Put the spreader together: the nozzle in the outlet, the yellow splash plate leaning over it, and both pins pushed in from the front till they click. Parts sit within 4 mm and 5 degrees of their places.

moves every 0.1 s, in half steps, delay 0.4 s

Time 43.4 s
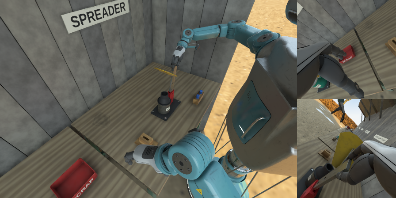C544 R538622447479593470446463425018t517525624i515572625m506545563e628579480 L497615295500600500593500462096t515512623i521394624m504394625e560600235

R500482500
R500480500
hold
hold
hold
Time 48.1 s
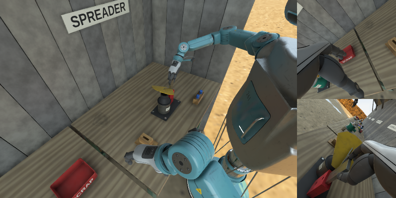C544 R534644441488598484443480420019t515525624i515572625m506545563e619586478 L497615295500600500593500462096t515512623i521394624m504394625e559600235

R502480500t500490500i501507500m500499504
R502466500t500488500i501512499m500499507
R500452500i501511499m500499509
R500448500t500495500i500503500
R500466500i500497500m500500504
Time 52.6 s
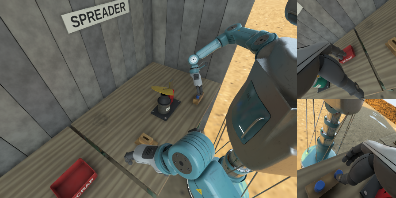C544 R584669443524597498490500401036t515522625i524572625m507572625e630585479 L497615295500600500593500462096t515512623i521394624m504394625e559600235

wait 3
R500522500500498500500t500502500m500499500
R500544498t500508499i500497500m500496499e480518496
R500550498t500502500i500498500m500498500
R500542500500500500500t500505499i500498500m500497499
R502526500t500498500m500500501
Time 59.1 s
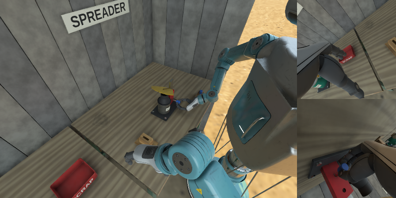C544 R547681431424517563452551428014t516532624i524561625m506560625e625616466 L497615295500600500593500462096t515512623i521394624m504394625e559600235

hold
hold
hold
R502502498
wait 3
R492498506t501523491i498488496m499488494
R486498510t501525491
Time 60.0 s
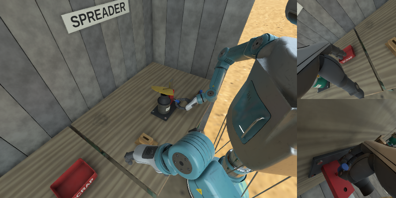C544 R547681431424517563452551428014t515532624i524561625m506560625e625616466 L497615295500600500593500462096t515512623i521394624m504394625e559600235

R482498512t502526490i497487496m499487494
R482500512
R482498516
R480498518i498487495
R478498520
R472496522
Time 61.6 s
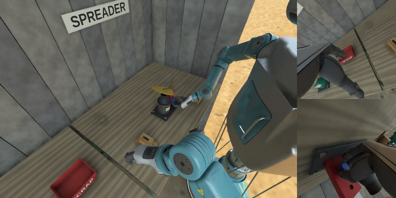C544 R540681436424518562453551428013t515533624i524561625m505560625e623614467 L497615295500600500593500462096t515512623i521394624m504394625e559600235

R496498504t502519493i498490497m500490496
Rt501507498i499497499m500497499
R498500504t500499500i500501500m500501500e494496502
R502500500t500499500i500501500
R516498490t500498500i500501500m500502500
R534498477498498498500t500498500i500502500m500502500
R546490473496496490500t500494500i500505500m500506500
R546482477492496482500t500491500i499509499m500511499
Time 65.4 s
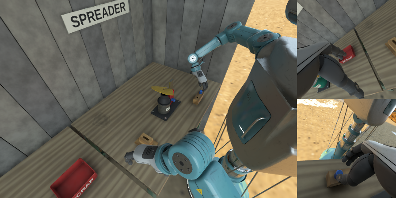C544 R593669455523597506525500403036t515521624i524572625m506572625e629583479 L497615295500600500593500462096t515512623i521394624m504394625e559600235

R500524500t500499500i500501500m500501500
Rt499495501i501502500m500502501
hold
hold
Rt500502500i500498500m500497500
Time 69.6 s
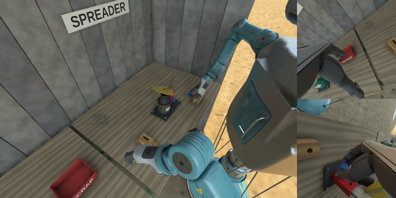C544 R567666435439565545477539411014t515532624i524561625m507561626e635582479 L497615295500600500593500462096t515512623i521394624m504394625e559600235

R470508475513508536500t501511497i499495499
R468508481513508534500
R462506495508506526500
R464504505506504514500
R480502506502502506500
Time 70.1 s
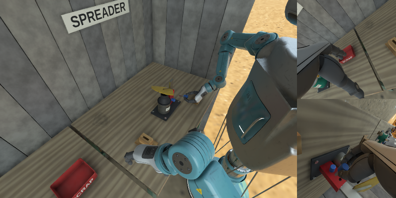C544 R558668429425536556457538418014t515532624i524561625m507561626e622599475 L497615295500600500593500462096t515512623i521394624m504394625e559600235

hold
hold
R492500508502498500500
R484500516502496500500
R480500516
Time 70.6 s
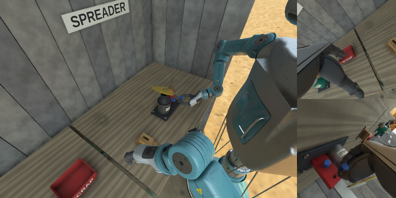C544 R551669428423520561447534422014t516532624i524561625m507560626e618605472 L497615295500600500593500462096t515512623i521394624m504394625e559600235

R482500512500498500500
R490498508
hold
R500500500
hold
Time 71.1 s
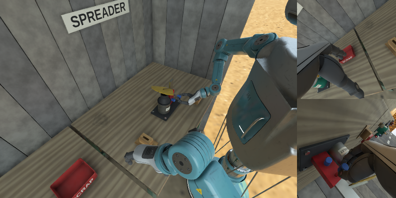C544 R547669431422520560449535421014t516532624i524561625m507560626e618603473 L497615295500600500593500462096t515512623i521394624m504394625e559600235

Rt500514496i499494498m499492497
R494500504t501518494i499492497m499490496
R488500508
R484500510t501519494
R482500512
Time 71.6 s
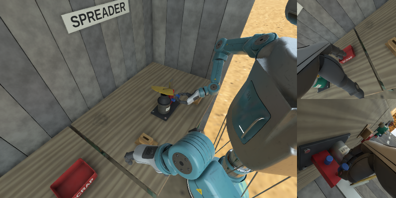C544 R547669431422520559449535421014t516532624i524561625m507560626e618603473 L497615295500600500593500462096t515512623i521394624m504394625e559600235

R480500516t501520493i498491497m500489495e490490502
R480500518t502522492i498490497m500488495
R478498518t502525491i498488496m499486494
R472498524t502526490
R472500524m499486493
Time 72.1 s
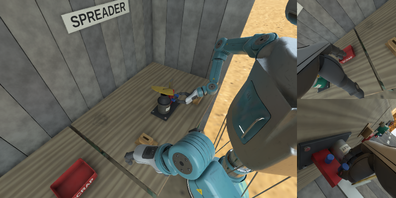C544 R543669433422520559449535421013t515532624i524561625m506560626e617602473 L497615295500600500593500462096t515512623i521394624m504394625e559600235

R474498522
R480498516
hold
R488500510
R494500506
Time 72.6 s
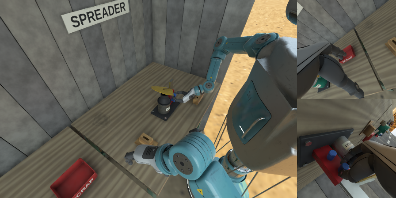C544 R540669436422520559450535421013t515533624i525561625m506560625e616600473 L498615295500600500593500462096t515512623i521394624m504394625e559600235

R494500504
hold
hold
R496500504t501513496i498494498m500493497
Rt501500500i500499500m500499500
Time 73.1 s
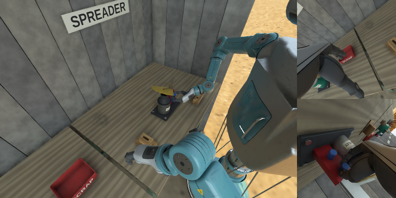C544 R540669436422520559449535421013t515533624i525561625m506561625e616601473 L497615295500600500593500462096t515512623i521394624m504394625e559600235

R498500502t500499500i500501500m500501500
R502500500t500499500i500502500m500502500
R518498490t500499500i500502500m500502500
R538496473t500498500i500502500m500503500
R563492455t500492500i500508500m500509499
R579490443500498500500t500489500i499511500m500511499
R577492445i499509500e508522492
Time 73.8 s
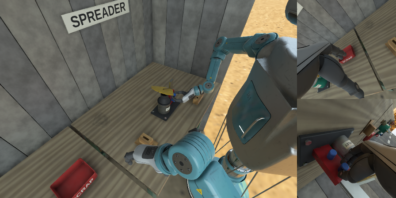C544 R541668435422520559449535421018t515531624i525564625m506563626e617601473 L497615295500600500593500462096t515512623i521394624m504394625e559600235

R561496455500500500500m500504500
R534498473
R512500492
hold
hold
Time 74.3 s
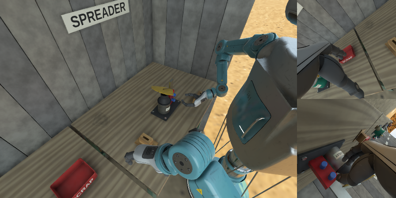C544 R559666422421520559450535421039t515520624i524574625m506574625e620606471 L497615295500600500593500462096t515512623i521394624m504394625e559600235

hold
hold
hold
hold
hold
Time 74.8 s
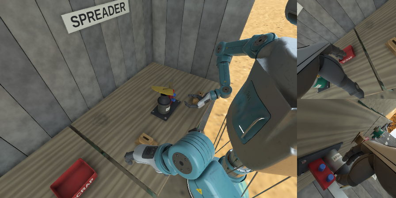C544 R560666421422520559450535421040t515519624i524574625m506574625e620607471 L497615295500600500593500462096t515512623i521394624m504394625e559600235

hold
hold
hold
hold
hold
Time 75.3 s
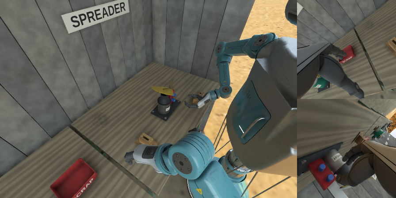C544 R560666421422520559450535421040t515519624i524574625m506574625e620607471 L497615295500600500593500462096t515512623i521394624m504394625e559600235

done
